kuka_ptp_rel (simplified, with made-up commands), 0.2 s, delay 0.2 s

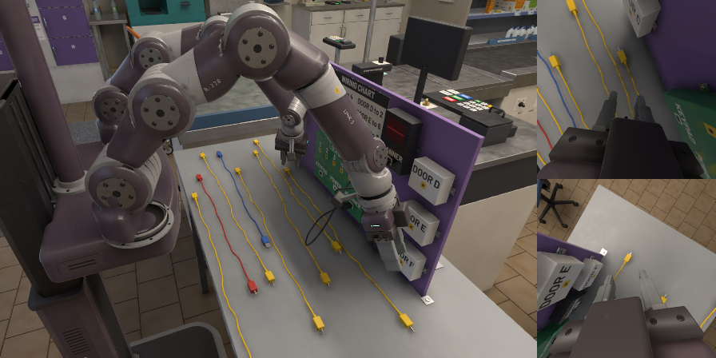R joints 17 34 12 97 -41 20 69, 523 -381 1030, 27 -31 -91, -75 -66 0, 44. L joints -15 44 22 78 -36 38 98, 539 148 958, 15 33 -93, 81 -58 -7, 34. Torso joints 794. Base. Camera 107 -747 1537, 31 78 -55, 93 -37 0

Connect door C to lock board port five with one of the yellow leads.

R: PTP_REL {A1 0.45, A2 5.93, A3 2.42, A4 -7.15, A5 -2.34, A6 1.78, A7 8.25}
L: PTP_REL {A1 3.42, A2 2.81, A3 0.25, A4 -3.15, A5 -0.87, A6 1.02, A7 5.30}
